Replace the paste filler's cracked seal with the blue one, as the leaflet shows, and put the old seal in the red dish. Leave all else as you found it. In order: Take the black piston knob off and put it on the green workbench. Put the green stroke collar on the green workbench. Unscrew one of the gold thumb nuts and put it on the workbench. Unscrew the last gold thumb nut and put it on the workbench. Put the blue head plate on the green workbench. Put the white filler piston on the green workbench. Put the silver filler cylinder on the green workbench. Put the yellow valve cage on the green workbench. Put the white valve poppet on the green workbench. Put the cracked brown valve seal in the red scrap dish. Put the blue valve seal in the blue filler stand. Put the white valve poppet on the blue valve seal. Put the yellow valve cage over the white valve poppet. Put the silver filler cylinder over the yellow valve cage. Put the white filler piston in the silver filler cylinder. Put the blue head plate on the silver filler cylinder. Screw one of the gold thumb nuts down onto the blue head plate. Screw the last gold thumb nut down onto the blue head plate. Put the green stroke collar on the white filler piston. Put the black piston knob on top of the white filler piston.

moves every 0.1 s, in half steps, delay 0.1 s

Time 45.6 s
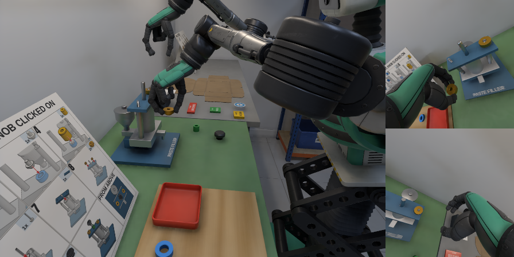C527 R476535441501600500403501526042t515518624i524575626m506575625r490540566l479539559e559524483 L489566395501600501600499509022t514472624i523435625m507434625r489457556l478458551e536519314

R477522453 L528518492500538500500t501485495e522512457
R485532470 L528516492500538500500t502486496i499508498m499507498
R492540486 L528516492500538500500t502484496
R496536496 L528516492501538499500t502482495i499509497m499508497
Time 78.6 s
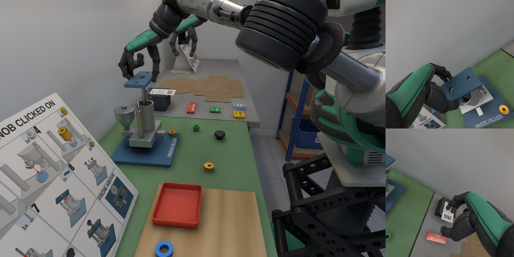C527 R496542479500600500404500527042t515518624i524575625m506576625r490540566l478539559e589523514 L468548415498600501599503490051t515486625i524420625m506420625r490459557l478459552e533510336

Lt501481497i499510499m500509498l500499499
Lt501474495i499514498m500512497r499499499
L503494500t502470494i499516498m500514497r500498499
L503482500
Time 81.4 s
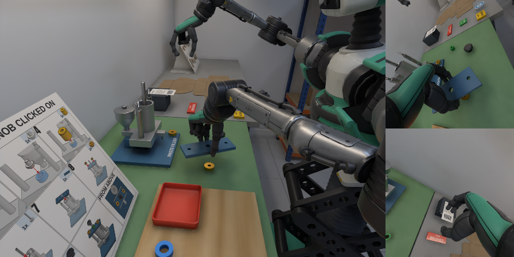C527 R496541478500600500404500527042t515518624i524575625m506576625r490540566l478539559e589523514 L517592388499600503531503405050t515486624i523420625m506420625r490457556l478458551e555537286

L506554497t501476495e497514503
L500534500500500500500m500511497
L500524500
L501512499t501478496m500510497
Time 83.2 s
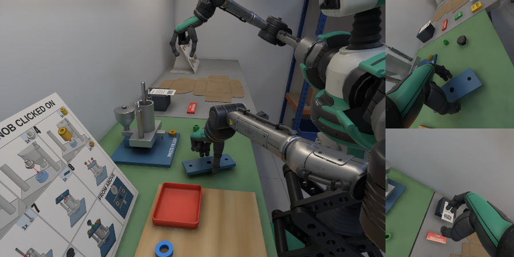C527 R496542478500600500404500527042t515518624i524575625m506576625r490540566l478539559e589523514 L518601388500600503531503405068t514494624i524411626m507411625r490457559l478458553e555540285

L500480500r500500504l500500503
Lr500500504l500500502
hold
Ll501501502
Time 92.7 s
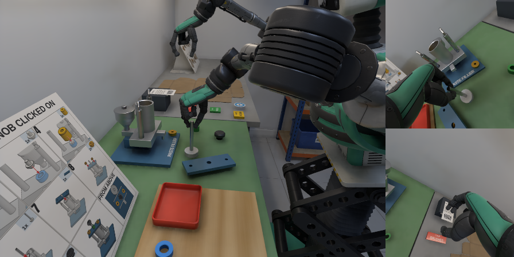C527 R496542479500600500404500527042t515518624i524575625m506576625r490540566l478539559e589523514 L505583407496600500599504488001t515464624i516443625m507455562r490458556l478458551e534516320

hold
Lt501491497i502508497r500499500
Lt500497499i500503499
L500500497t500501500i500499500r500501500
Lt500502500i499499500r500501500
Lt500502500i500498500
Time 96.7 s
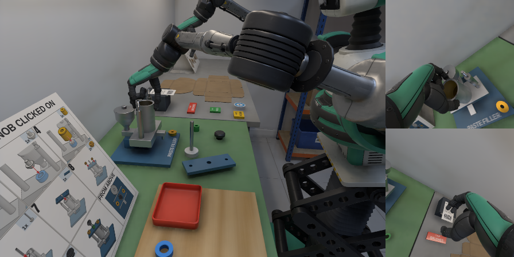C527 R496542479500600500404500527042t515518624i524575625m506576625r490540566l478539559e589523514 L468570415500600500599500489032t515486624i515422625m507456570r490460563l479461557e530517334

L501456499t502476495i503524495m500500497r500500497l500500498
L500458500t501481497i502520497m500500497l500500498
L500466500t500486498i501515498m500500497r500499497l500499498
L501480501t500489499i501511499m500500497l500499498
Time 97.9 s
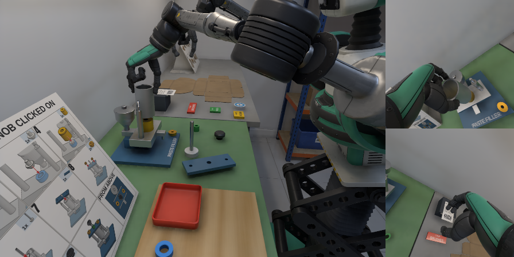C527 R496542478500600500404500527042t515518624i524575625m506576625r490540566l478539559e589523514 L469557415500600500599500489033t515486624i515421625m507455563r490457556l478459552e531514335

L570518524t501480497i502520497e506488497
L587532530t501482497i502518497
L597540534t501485498i502516498
L600542535t500486498i501515498
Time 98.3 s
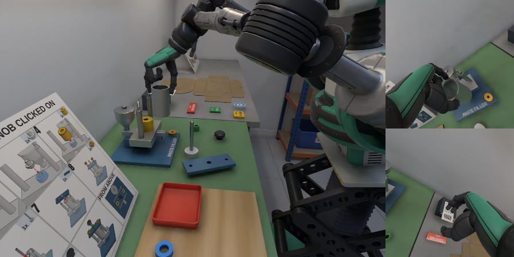C527 R496542479500600500404500527042t515518624i524575625m506576625r490540566l478539559e589523514 L483560420499600500599501489033t515486624i515421626m507455562r490457556l478458551e533511334

L596550533i501515498e498498521
L587558530t501484498i502517498e498498530
L567570524t501483497i502517497
L546578516t501482497i502518497
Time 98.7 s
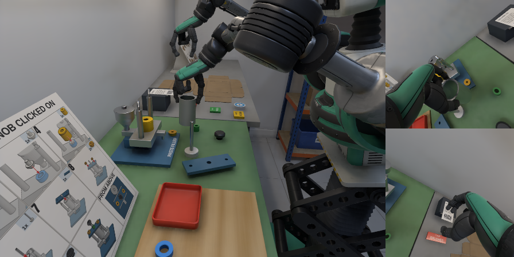C527 R496542479500600500404500527042t515518624i524575625m506576625r490540566l478539559e589523514 L503571427499600500599501489033t515486624i515421626m507455562r490457556l478458551e532510339

L525570509
L511556503t501480497i502519497
L504538501t501479497i502520496e496510510
L501526499
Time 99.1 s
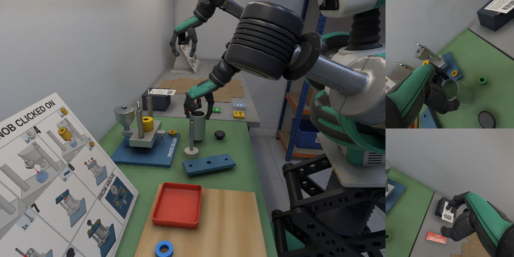C527 R496542479500600500404500527042t515518624i524575625m506576625r490540566l478539559e589523514 L510586429500600500599500489033t515487624i515421626m507455562r490457556l478458551e530516343

L500512500t501480497
hold
hold
L501502499t501481497i502519497
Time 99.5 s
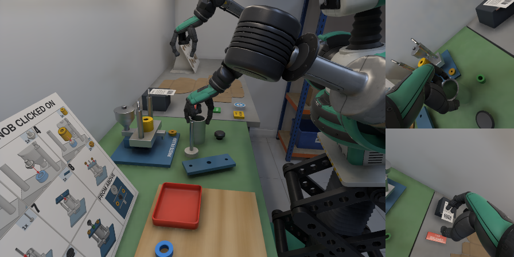C527 R496542478500600500404500527042t515518624i524575625m506576625r490540566l478539559e589523514 L510590429499600500599500489033t515487624i515422625m507455562r490457556l478458551e530516344

L501504499t501485498i501514498
L501502499t500495500i500505500
Lt500501500i500499500
Lt500502500i500499500
Lt500502500i500499500
Lt500502500i500498500
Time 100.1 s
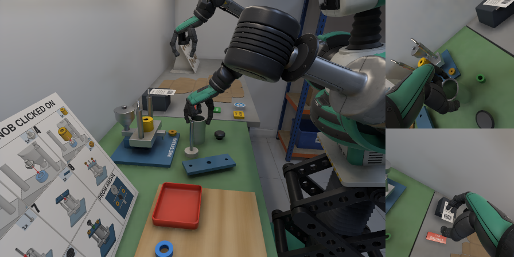C527 R496542479500600500404500527042t515518624i524575625m506576625r490540566l478539559e589523514 L510590429500600500599500489036t515489624i515419625m507455562r490457556l478458551e530517344

L500494500t500505500i500495500m500501502r500501501l500501501
L500480500t500506500i500492500m500501506r500502504l501503503
L497466497i500494500m500501508r500501504l500501504
L489456494500494500500i500497500m500501507r500501507l501502504
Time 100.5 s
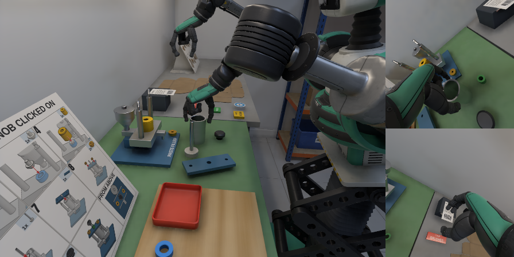C527 R496542479500600500404500527042t515518624i524575625m506576625r490540566l478539559e589523514 L510587429500600500599500489044t515493624i515413626m507456566r490459558l478460553e530516344

L475454491500486500500m500500506l500501505
L462464487500474500500r500501505
L455476485500466500500l500500503e504490516
L451486483500462500500
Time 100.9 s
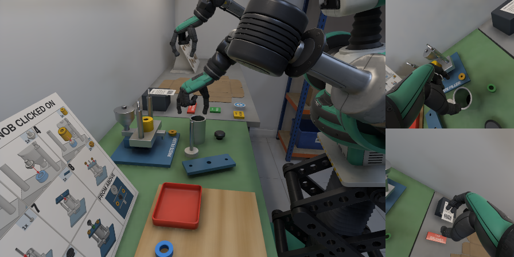C527 R496542478500600500404500527042t515518624i524575625m506576625r490540566l478539559e589523514 L503579427500600500600500503046t515495624i515412626m507456573r490460565l478461558e531514343

L447488482500462500500l501500501
L445488481500462500500
L445488481500460500500
L445490481500460500500
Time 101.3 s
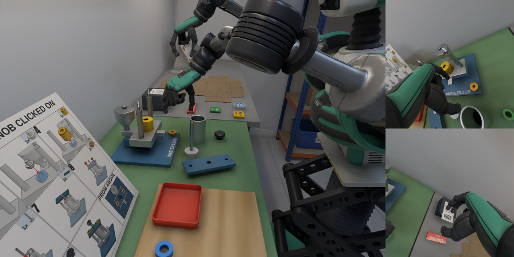C527 R496542478500600500404500527042t515518624i524575625m506576625r490540566l478539559e589523514 L492576423500600500595500531046t515495624i515412626m507456574r490460566l479461559e531514347

L445490481500462500500m499500501
L445488481499462501500e501506533
L445488481499462501500e504504535
L447488482500462500500
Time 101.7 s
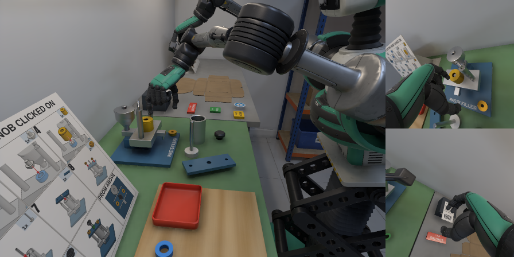C527 R496542478500600500404500527042t515518624i524575625m506576625r490540566l478539559e589523514 L480574419500600500582500557046t515495624i515412626m506456574r490460566l479461559e530516353

L449490482500464500500
L459492484500470500500
L471496487501478501500
L483506494500488503500
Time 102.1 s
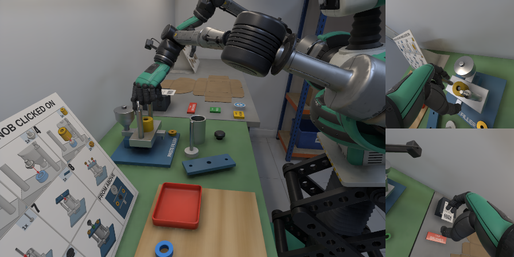C527 R496542479500600500404500527042t515518624i524575625m506576625r490540566l478539559e589523514 L469572415501600500564499576046t515495624i515412626m506456574r490460566l479461559e531519362

L493514498
L500512500
hold
hold
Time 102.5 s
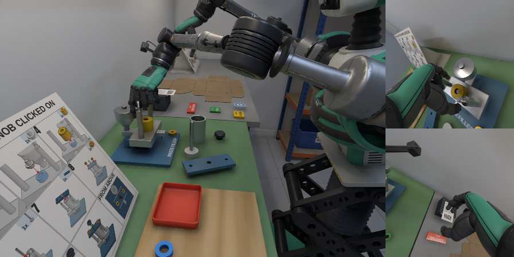C527 R496542479500600500404500527042t515518624i524575625m506576625r490540566l478539559e589523514 L468574415500600500563500578046t515495624i515412626m506456574r490460566l479461559e531521363

hold
L499510501t500495500i500504500
L499524501
L499532501t500495500i500504500
L499534499t500496500i500504500
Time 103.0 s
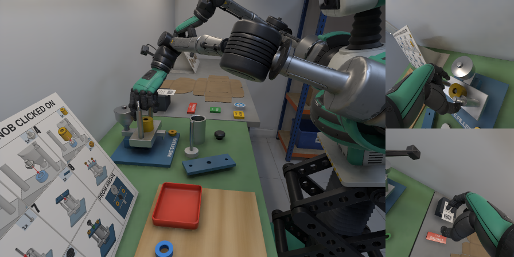C527 R496542479500600500404500527042t515518624i524575625m506576625r490540566l478539559e589523514 L468577415499600500563500577041t515491624i515415626m506456574r490460566l479461559e530522363

L500530500t500496500i500504500m500500499
L500524500t501487499i501513499m501500497r500500498l500500498
Lt500499500i500502500m501500500r499500500l500500501
L501504499i500498500m500500501l500500501
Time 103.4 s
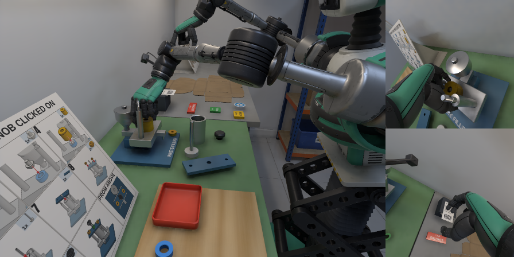C527 R496542479500600500404500527042t515518624i524575625m506576625r490540566l478539559e589523514 L468584415500600500563500577028t515483624i515424625m506456573r490460565l479461558e529525363

Lr500500501
hold
Lt500497500i500503500
L500498500t500494500i500505500
L500496500
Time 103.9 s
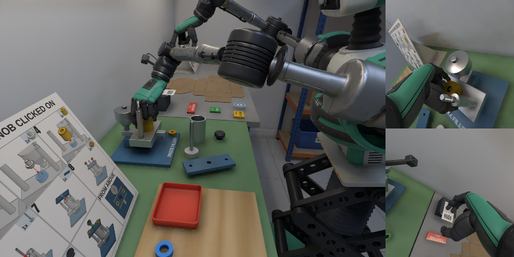C527 R496542479500600500404500527042t515518624i524575625m506576625r490540566l478539559e589523514 L468584415499600500563500577033t515486624i515420625m506456574r490460566l479461560e529525363

L501498501t500495500i500505500e501494507
Lt500496500i500505500
Lt500498500i500503500
Lt501490498i501511498m500500498r500500498l500500498
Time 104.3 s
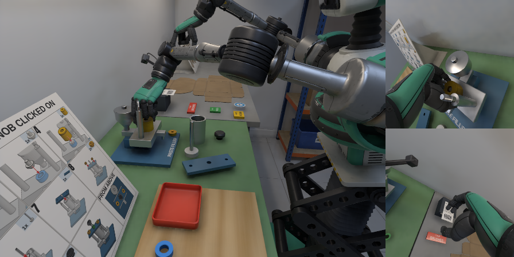C527 R496542479500600500404500527042t515518624i524575625m506576625r490540566l478539559e589523514 L468583415499600500563500578026t515482625i515424626m506456574r490460566l479461560e530524363

Lt501482496i502518496m500500497r500500497
Lt501479495i502521495l501500497
L501492499t501478495i502522495m500500497r500500497l501499497
L501482499m500500497r500500497
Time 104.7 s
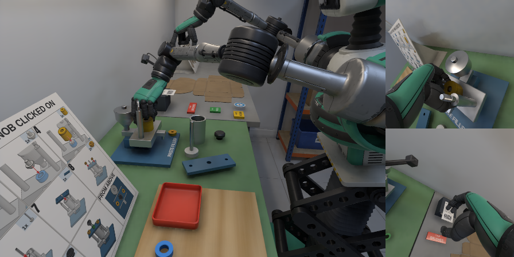C527 R496542479500600500404500527042t515518624i524575625m506576625r490540566l478539559e589523514 L468583415500600500563500577024t515480624i515426625m506456571r490460563l479461557e530524363

L500470500m500500497l501500498
L500464500m500500497r500500497l500500498
L500466500
L501474499m500500497r500499497l500500498
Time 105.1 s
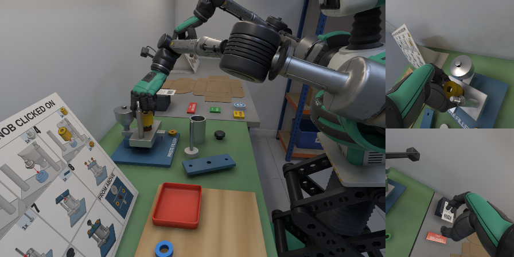C527 R496542479500600500404500527042t515518624i524575625m506576625r490540566l478539559e589523514 L468577415499600500563500577024t515480624i514426625m506456568r491460560l479460554e530522363

L503486500
L500494500m500500497l500499498
Lr499499498
hold
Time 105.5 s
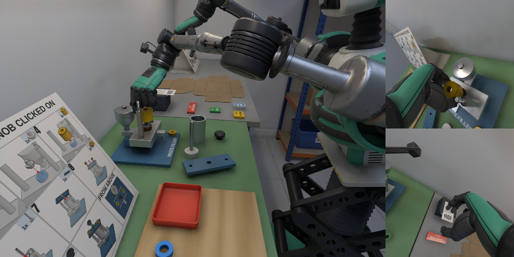C527 R496542479500600500404500527042t515518624i524575625m506576625r490540566l478539559e589523514 L468575415500600500563500578024t515480624i514426625m506456565r491459558l479460552e531521363

L500496500m500499498r499499499l500499499
L503484500
L506466500
L518452499r500498499
L538450499e510462485
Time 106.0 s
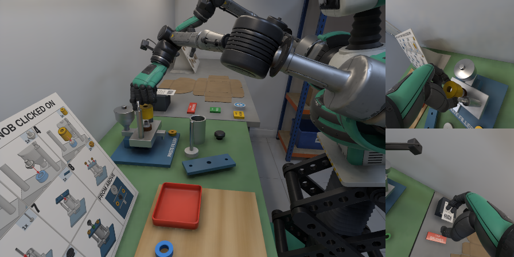C527 R496542479500600500404500527042t515518624i524575625m506576625r490540566l478539559e589523514 L468571415499600500563500577024t515480624i514426625m506455562r490458556l478459551e531520363

L566468500
L591492499
L602506499
L606514501500500497500e503482472
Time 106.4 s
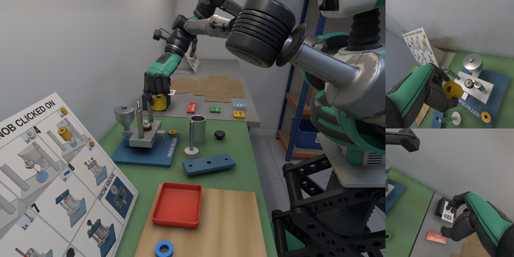C527 R496542479500600500404500527042t515518624i524575625m506576625r490540566l478539559e589523514 L481565415499600500563501577024t515480624i514426625m506455562r490457556l478459551e532513357

L607520502e505484479
L606524501e512474489
L603538501500500497500e510480496
L595550500e503496503
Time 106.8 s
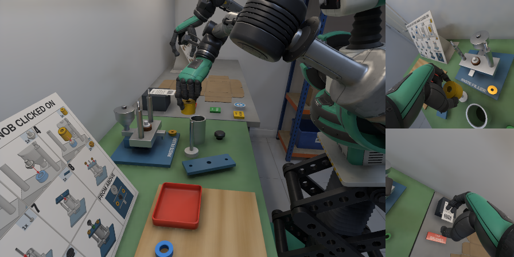C527 R496542478500600500404500527042t515518624i524575625m506576625r490540566l478539559e589523514 L504569415499600500563501577024t515480624i514426625m506455562r490457556l478459551e534508352

L581568500e494514511
L568584501
L548592501
L531592501
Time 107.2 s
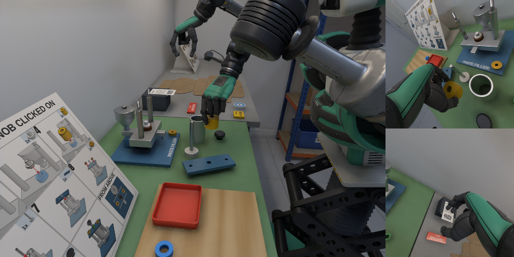C527 R496542478500600500404500527042t515518624i524575625m506576625r490540566l478539559e589523514 L521583415499600500563500577024t515480624i514426625m506455562r490457556l478459551e533510354

L517574500
L506554500
L501536499
L501524499e499506504
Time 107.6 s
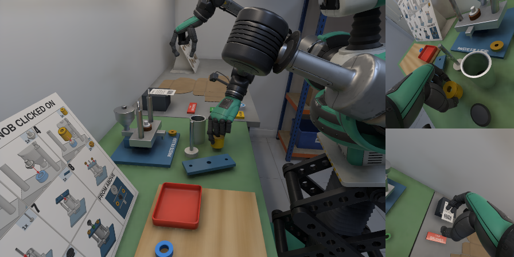C527 R496542479500600500404500527042t515518624i524575625m506576625r490540566l478539559e589523514 L526599415500600500563500577024t515480624i514426625m506455562r490457556l478459551e531518358

L500512500t500478495
L500504500
hold
hold
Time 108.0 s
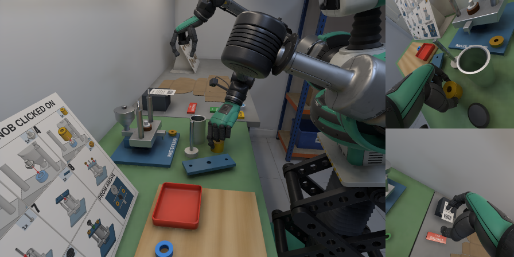C527 R497542479500600500404500527042t515518624i524575625m506576625r490540566l478539559e589523514 L526603415500600500563500577024t514480624i514426625m506455562r490457556l478459551e530519359

L500500500t500489498i502511498
Lt501500500i500501500
Lt500501500i500499500
Lt500502500i500499500
